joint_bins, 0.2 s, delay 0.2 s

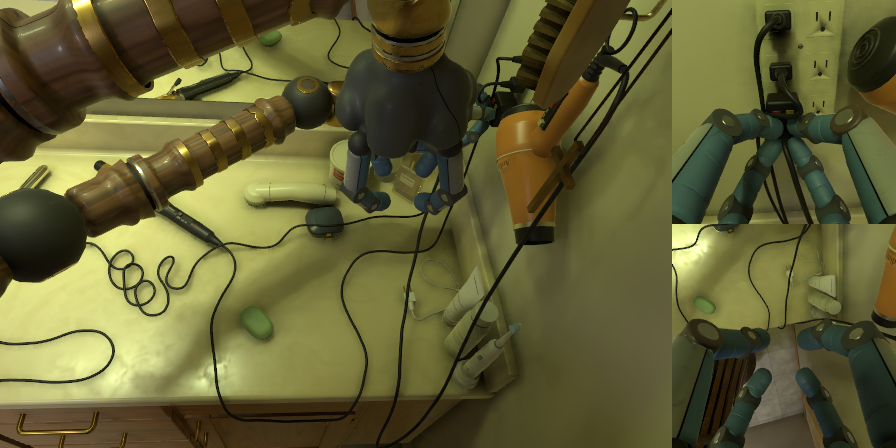R joints -58 89 71 113 -98 -97 69, 635 -230 434, 8 -18 -98, -58 -81 10, 46, tips 0 -33 179, 32 0 178, 0 32 178, -33 0 178. L joints -8 57 -41 45 -60 38 -134, 904 -327 339, 29 -96 0, -71 -21 67, 14, tips 0 18 177, 15 0 175, 0 -16 176, -17 0 176. Torso joints 399. Base. Camera 266 -213 852, 56 8 -82, 28 -96 10

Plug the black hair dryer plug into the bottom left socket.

128 128 128 128 128 128 128 59 128 128 128 128 128 128 128 128 128 128 128 128 140 122 121 146 122 126 139 41 128 129 129 129 128 128 128 128 128 129 128 128 128 128 128 128
